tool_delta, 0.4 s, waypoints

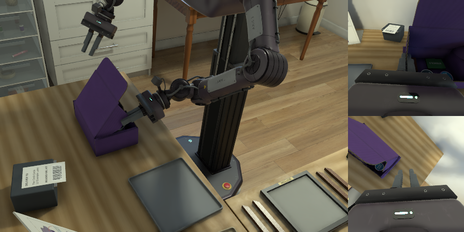R -263 594 1077, -40 81 -43, -91 -31 27, 18. L -111 708 842, -84 32 -44, -45 3 89, 2. Base. Camera 1623, 4 63 78, 100 -7 0

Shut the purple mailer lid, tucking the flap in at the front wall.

R567492500520480457552 L500500501500500500498
